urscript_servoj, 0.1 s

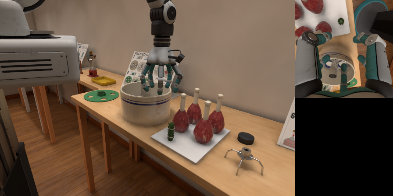R joints -18 24 129 -3 29 -117, 440 114 1073, -1 -3 -100, -74 67 -1, 90, tips 0 -59 147, 46 -15 147, 29 41 147, -29 40 147, -47 -15 147. Torso joints 891. Base. Camera 170 -446 1269, 34 87 -36, 93 -36 2
servoj([-0.3065, 0.4160, 2.2445, -0.0553, 0.5021, -2.0463])
rq_move(111)
set_thumb([0.000, -0.059, 0.147])
set_index([0.046, -0.015, 0.147])
set_middle([0.029, 0.041, 0.147])
set_ring([-0.029, 0.040, 0.147])
set_little([-0.047, -0.015, 0.147])
set_torso([0.891])
set_base([0.000, 0.000, 0.0000])

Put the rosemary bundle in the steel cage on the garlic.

servoj([-0.1612, 0.4372, 2.2249, -0.0052, 0.4815, -2.2003])
rq_move(142)
set_thumb([0.000, -0.050, 0.147])
set_index([0.035, -0.012, 0.147])
set_middle([0.022, 0.031, 0.147])
set_ring([-0.022, 0.030, 0.147])
set_little([-0.036, -0.011, 0.147])
set_base([0.000, 0.000, 0.0001])
